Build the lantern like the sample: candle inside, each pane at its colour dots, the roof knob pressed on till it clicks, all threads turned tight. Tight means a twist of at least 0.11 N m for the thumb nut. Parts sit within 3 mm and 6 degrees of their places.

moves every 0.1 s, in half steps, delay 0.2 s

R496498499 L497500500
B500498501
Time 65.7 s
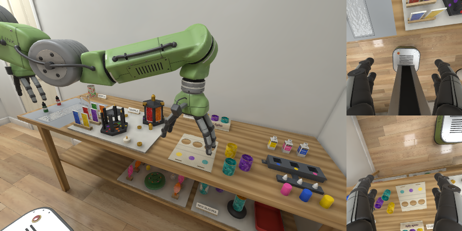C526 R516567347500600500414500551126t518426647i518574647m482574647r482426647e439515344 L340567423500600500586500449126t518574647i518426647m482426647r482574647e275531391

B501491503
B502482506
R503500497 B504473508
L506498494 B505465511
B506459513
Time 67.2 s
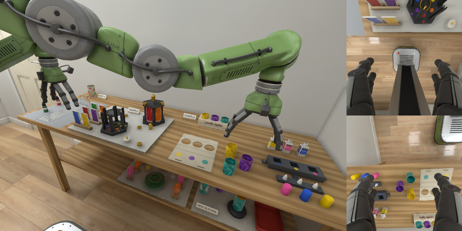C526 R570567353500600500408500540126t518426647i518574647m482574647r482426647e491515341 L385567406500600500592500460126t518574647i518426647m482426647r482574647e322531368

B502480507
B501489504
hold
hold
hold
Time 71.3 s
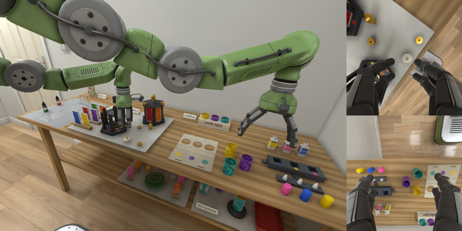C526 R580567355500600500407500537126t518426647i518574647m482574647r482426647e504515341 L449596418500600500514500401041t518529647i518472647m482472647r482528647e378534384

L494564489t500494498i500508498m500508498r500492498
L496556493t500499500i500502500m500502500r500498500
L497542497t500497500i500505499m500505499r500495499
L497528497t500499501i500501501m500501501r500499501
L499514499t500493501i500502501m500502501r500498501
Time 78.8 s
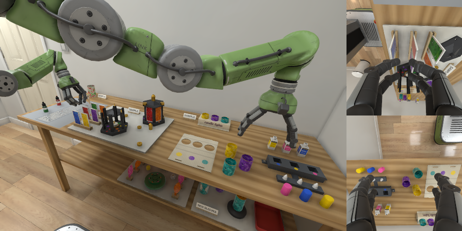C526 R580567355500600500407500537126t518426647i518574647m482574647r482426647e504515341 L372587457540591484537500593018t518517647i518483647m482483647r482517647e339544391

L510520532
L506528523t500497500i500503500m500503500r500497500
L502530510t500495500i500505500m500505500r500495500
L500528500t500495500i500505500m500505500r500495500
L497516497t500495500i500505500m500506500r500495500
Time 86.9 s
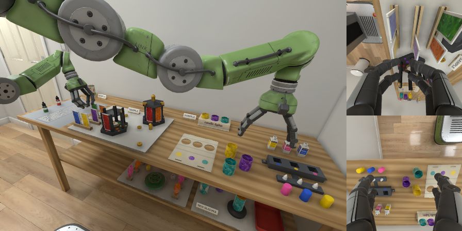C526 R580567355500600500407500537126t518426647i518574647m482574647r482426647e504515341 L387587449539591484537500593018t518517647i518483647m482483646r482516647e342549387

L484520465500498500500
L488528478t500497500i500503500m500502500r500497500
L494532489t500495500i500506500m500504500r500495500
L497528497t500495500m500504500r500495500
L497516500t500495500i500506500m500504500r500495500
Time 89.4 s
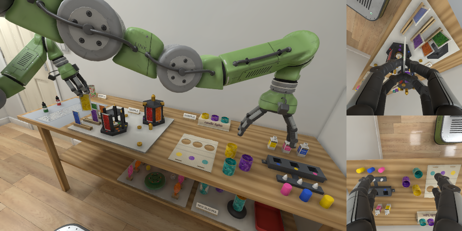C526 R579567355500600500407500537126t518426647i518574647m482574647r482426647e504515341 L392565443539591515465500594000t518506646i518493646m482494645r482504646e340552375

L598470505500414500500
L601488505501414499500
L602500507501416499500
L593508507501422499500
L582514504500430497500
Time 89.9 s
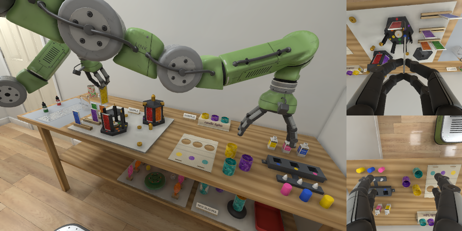C526 R580567356500600500407500537126t518426647i518574647m482574647r482426647e504515341 L417557445516591539408499539000t518506646i518493646m482494645r482504646e357548382

L561516503500446497500
L538512504501464499500
L517506503501480499500
L503502500499492499500
L496500499499498499500
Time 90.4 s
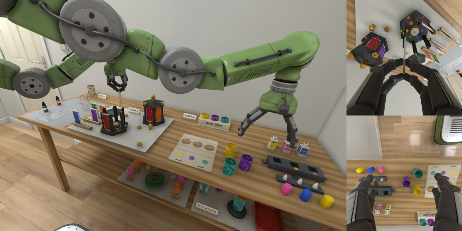C526 R580567356500600500407500537126t518426647i518574647m482574647r482426647e504515341 L436560447494590542401499488000t518506646i518493646m482494645r482504646e379541387

hold
hold
hold
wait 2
L497498500
hold
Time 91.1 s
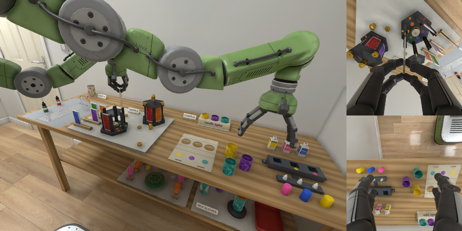C526 R580567355500600500407500537126t518426647i518574647m482574647r482426647e504515341 L436560447494591542401500486000t518506646i518493646m482494645r482504646e380540388

hold
hold
L497512497
L497524500501498499500
L497526500
L496526499
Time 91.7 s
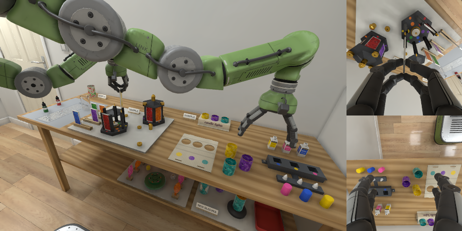C526 R580567355500600500407500537126t518426647i518574647m482574647r482426647e504515341 L436562447494591542401500486000t518506646i518493646m482494645r482504646e380541388

L496536499
L496548499
L496560499
L496568499
L496568499
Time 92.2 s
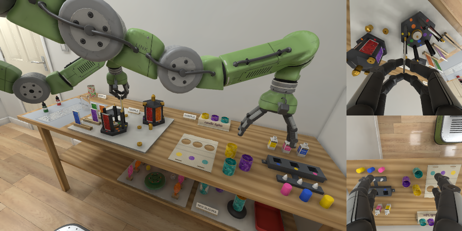C526 R580567355500600500407500537126t518426647i518574647m482574647r482426647e504515341 L436572447494591542401500485000t518506646i518493646m482494645r482504646e377546387

L497558497
L496542499
L496526499500500500500t500484492i500525486m500522488r500477487
L496512499t500494497i500509496m500508496r500492496
L497504500t500501500i500499500m500499500r500501500
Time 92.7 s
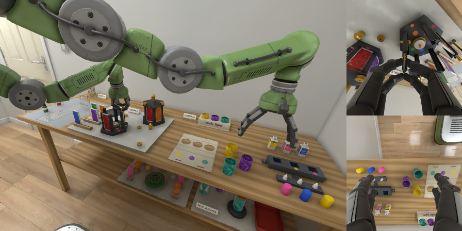C526 R580567355500600500407500537126t518426647i518574647m482574647r482426647e504515341 L436588447494591542401500485000t518506646i518493646m482494645r482504646e374551384

L497500500t500501500i500499500m500499500r500501500
Lt500501500i500499500m500499500r500502500
Lt500502500i500498500m500499500r500502500
Lt500506499i500495499m500495499r500508500
Lt500506500i500495500m500495500r500511501
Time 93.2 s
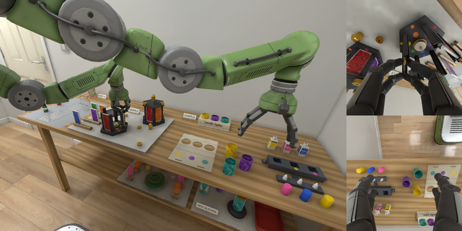C526 R580567355500600500407500537126t518426647i518574647m482574647r482426647e504515341 L435590447494591542401500485003t518509647i518490647m482491646r482505646e373552384

Lt500503500i500496500r500511501
L499496499r500504501
L497480497
L496462499500496500500t500502500i500498500m500497500r500501500
L486450503500482500500
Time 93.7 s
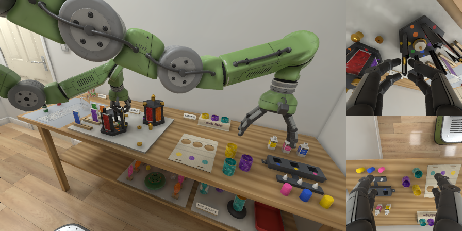C526 R580567356500600500407500537126t518426647i518574647m482574647r482426647e504515341 L435590447493591542401500485013t518514646i518485647m482486646r482516646e373552384

L473444510500468500500
L451454519500456500500
L428472528500450500500
L412494537499444501500
L402512541499440501500
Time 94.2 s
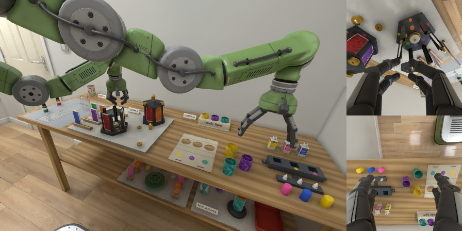C526 R580567355500600500407500537126t518426647i518574647m482574647r482426647e504515341 L431579449487590541405501468017t518516646i518484647m482484646r482517646e376547387

L400524540500440500500
L404530538500440500500
L416530533500448500500
L431528525501456501500
L452522518501468501500
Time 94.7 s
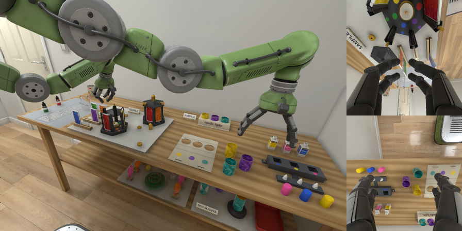C526 R579567356500600500407500537126t518426647i518574647m482574647r482426647e504515341 L404582460467591525440500420017t518516646i518483647m482483646r482517646e370547394

L469514512500480500500
L485504505500492500500
L493500499
hold
L497498497500500500500
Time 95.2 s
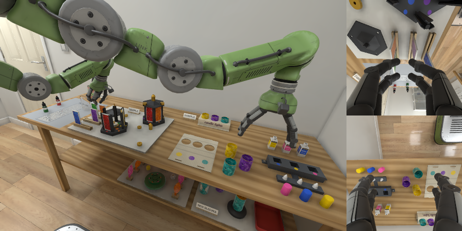C526 R580567355500600500407500537126t518426647i518574647m482574647r482426647e504515341 L392587465461591516463500407017t518516646i518483647m482483646r482517646e367548398

hold
L496500496
Re503496500 L488504480e490498485
L481508465e483504472
L482518466e483512475
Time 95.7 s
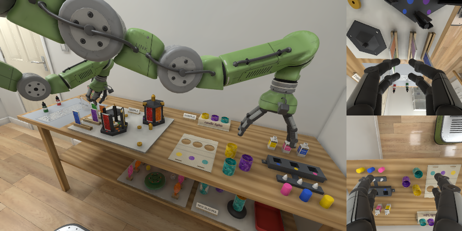C526 R580567355500600500407500537126t518426647i518574647m482574647r482426647e504515341 L392587464461591516463500407017t518516646i518483647m482483646r482517646e366548398

L488526478t500498500i500503500m500502500r500498500
L491530489t500496500i500505500m500504500r500495500
L497528497i500505500
L500518500t500496500i500505500m500504500r500495500
Lt500496500i500505500m500504500r500495500
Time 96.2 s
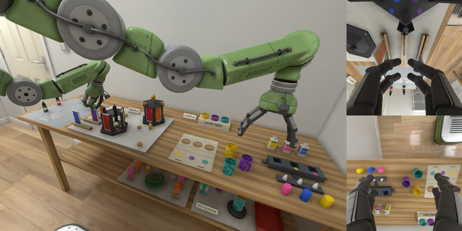C526 R579567355500600500407500537126t518426647i518574647m482574647r482426647e504515341 L389594458461591516463500407011t518514646i518487647m482486646r482514647e362551392

Lt500496500i500505500m500504500r500495500
Lt500496501i500506500m500504501r500495500
Lt500501500i500501499m500504500r500495500
L496498499m500505500
Lt500493497i500509496m500506497r500494497
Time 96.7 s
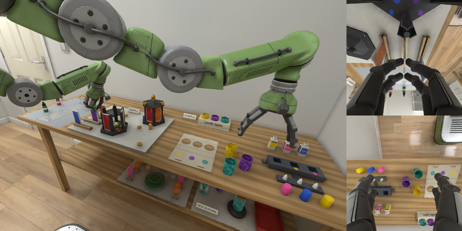C526 R580567355500600500407500537126t518426647i518574647m482574647r482426647e504515341 L389595458461591516463500407002t518509647i518492648m482491646r482508647e362552392

Lt500484493i500521490m500518490r500482490
Lt500478489i500531482m500527483r500472482
Lt500477488i500533480m500529482r500471481
Lt500478488m500528482
hold
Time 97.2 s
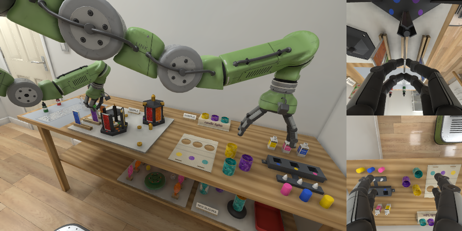C526 R580567356500600500407500537126t518426647i518574647m482574647r482426647e504515341 L389595458461591516463500407000t518507646i518494646m482494645r482504645e362552392

hold
L497480500
L499458499500504500500
Re501498501 L503448494500518500500e500476494
Re503498500 L508442489500534500500e495472482
Re500498503 L522430477500552500500e491472472
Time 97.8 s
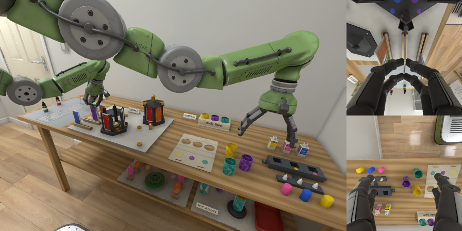C526 R580567356500600500407500537126t518426647i518574647m482574647r482426647e504515341 L389589458461591517460500408000t518507646i518494646m482494645r482504645e362551392

L535422467500568500500
L549422458500576500500
L554428455500578500500
L550440460499570501500
L543454467499558501500
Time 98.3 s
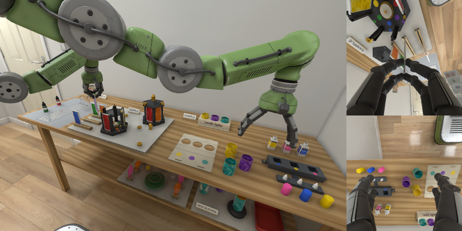C526 R579567355500600500407500537126t518426647i518574647m482574647r482426647e504515341 L399570450478591536416501446000t518507646i518494646m482494645r482504645e359545384

L532468475500540500500
L520480483500526500500
L507490490
L500496497499504499500
hold
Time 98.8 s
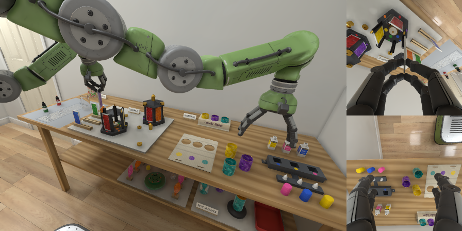C526 R580567356500600500407500537126t518426647i518574647m482574647r482426647e504515341 L409560444493590542401500484000t518507646i518494646m482494645r482504645e358542379

hold
L499510499503498500500
L500524497507496501500
L499528496
L497528497
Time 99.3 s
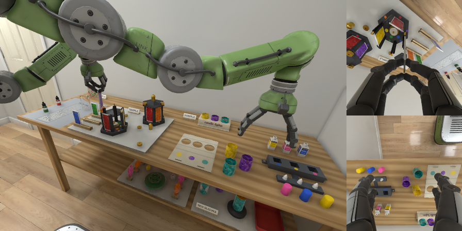C526 R580567355500600500407500537126t518426647i518574647m482574647r482426647e504515341 L410561443494590542401500486000t518507646i518494646m482494645r482504645e358543379

L497536500
L497546500
L497560497
L497570497
L499570499
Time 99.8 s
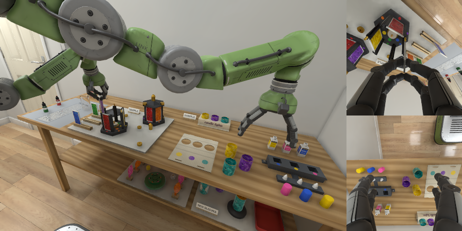C526 R580567355500600500407500537126t518426647i518574647m482574647r482426647e504515341 L410573443493589544401500484000t518507646i518494646m482494645r482504645e356549377

L497560500
L496544499
L497528497t500483491i500525485m500522487r500478487
L499512499t500494497i500509496m500508496r500492496
L499504499t500501500i500499500m500499500r500501500
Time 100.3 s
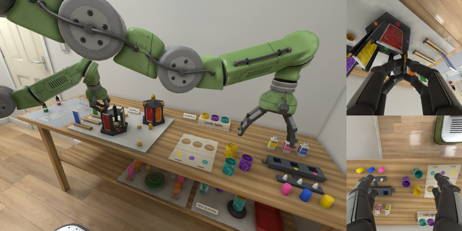C526 R580567355500600500407500537126t518426647i518574647m482574647r482426647e504515341 L410589443493589544401499484000t518507646i518494646m482494645r482504645e353555375

Lt500501500m500499500r500501500
Lt500501500i500499500m500499500r500501500
Lt500502500i500498500m500498500r500502500
Lt500505500i500493500m500495500r500506500
Lt500505499m500495500r500507500
Lt500503500m500495501
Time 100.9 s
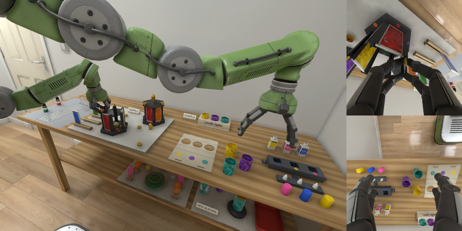C526 R580567355500600500407500537126t518426647i518574647m482574647r482426647e504515341 L410590443493589544401500485004t518511647i518491647m482492646r482507646e352556375

L496498499
L496484499r500502500
L494466503500496500500t500501500i500498500m500498500r500503501
L483458512500482500500t500502500m500497500
L469460526499464499500
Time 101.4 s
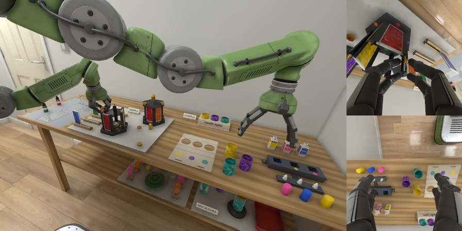C526 R580567355500600500407500537126t518426647i518574647m482574647r482426647e504515341 L410588443493589544401500484015t518515647i518485647m482486647r482514646e353555375

L448474545499448499500r500501500
L428490563499436499500
L416506575499428499500
L414516578499426501500e517478563
L421518571500432500500e512478562
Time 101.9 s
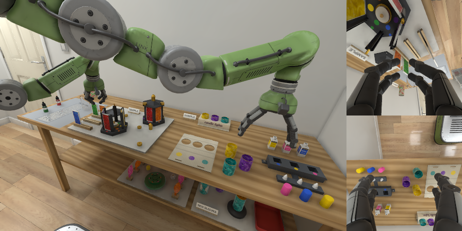C526 R580567355500600500407500537126t518426647i518574647m482574647r482426647e504515341 L397581455476590536418501443018t518517647i518483647m482483647r482516647e357551382

L430518561500442500500e507482556
L448516542500458500500e504486545
L466510526501472499500
L482504513501486499500
hold
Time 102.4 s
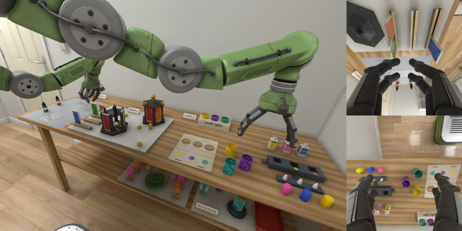C526 R580567356500600500407500537126t518426647i518574647m482574647r482426647e504515341 L379586471461591517459499409018t518517647i518483647m482483647r482517647e360546397

L497498497
hold
L497498500
L505502515
L510508532500498500500
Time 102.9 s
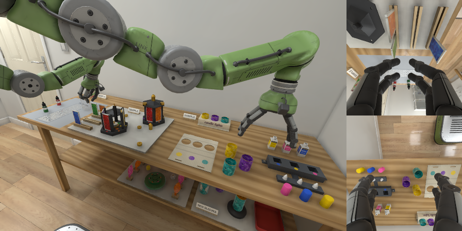C526 R580567355500600500407500537126t518426647i518574647m482574647r482426647e504515341 L377587472461591516462500407018t518517647i518483647m482483647r482517647e359546399

L509518534
L505528524t500498500i500503500m500502500r500498500
L502530510t500495500i500506500m500505500r500494500
L499528501t500495500m500505500
L497518497t500495500i500506500m500505500r500494500
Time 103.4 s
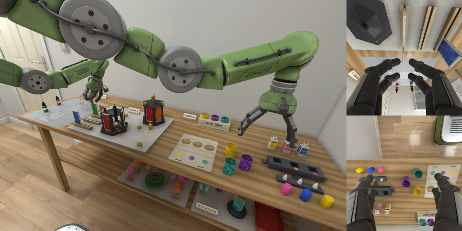C526 R580567356500600500407500537126t518426647i518574647m482574647r482426647e504515341 L380591479460591515463499407017t518517647i518484647m482483647r482516647e362544405

Lt500495500i500506500m500506500r500494500
Lt500495500i500506500m500505500r500494500
Lt500495500i500505500m500506500r500495500
Lt500497498i500506497m500504498r500496498
Lt500489494i500518490m500516492r500484491
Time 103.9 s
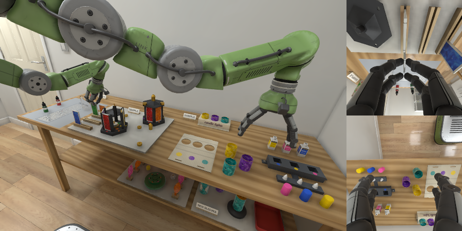C526 R580567355500600500407500537126t518426647i518574647m482574647r482426647e504515341 L380595479461591515463500407002t518509647i518492648m482491647r482507647e362545405

Lt500481489i500529482m500526484r500474483
Lt500478487i500531479m500529481r500471480
Li500531480r500471481
L499482499
L500458500
L514438508
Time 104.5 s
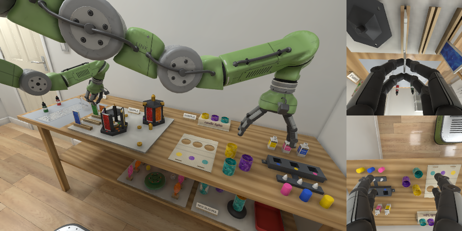C526 R580567355500600500407500537126t518426647i518574647m482574647r482426647e504515341 L380595479461591515463500407000t518507646i518494646m482494645r482504645e362545405

L534426519
L563420516
L586422503
L600432486
L604442470
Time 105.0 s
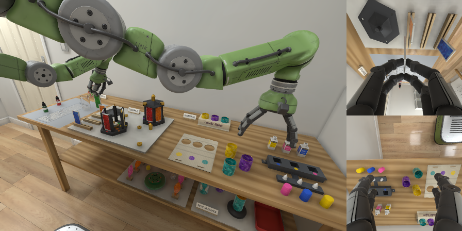C526 R579567355500600500407500537126t518426647i518574647m482574647r482426647e504515341 L388579482461591516463500407000t518507646i518494646m482494645r482504645e369536410

L602452454
Re503496500 L601458442e561440486
Re501496501 L588468429e550442474
Re500496503 L568474421e535452464
Re500496500 L537484430e515468464
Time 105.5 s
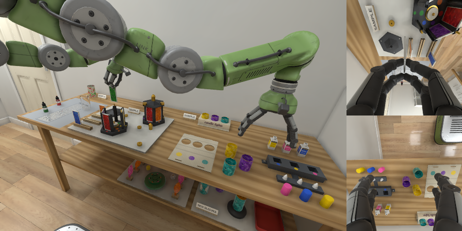C526 R580567356500600500407500537126t518426647i518574647m482574647r482426647e504515341 L417564473460590516463500407000t518507646i518494646m482494645r482504645e386520411

Re500496500 L509492445e501480470
L495496468
hold
hold
L497500500
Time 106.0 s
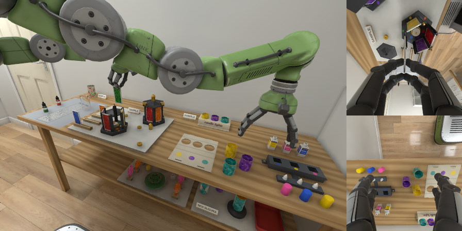C526 R580567355500600500407500537126t518426647i518574647m482574647r482426647e504515341 L427560457461591516463500407000t518507646i518494646m482494645r482504645e389512402

hold
L497508497
L494522497501498501500
L493528499
L496526499501500501500
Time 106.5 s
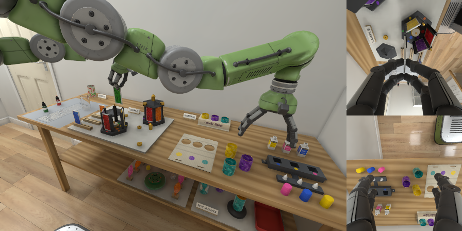C526 R580567356500600500407500537126t518426647i518574647m482574647r482426647e504515341 L427561457461591515463500407000t518507646i518494646m482494645r482504645e389512402

L497532500
L497544497
L496558499
L496570499
L496570499
